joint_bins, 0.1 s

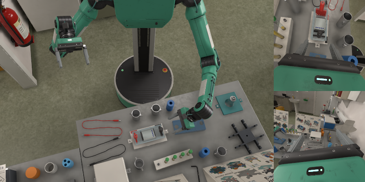R joints 30 42 12 140 -128 82 1, 528 -318 474, 93 29 -21, 35 -88 32, 110. L joints 40 23 -25 78 71 -84 125, 701 155 113, 14 -67 -73, -98 -21 1, 72. Torso joints 758. Camera 1096 -9 1361, -44 -2 -90, -1 100 -2

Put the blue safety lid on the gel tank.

128 128 128 128 128 128 128 255 125 135 132 129 133 124 123 167 128
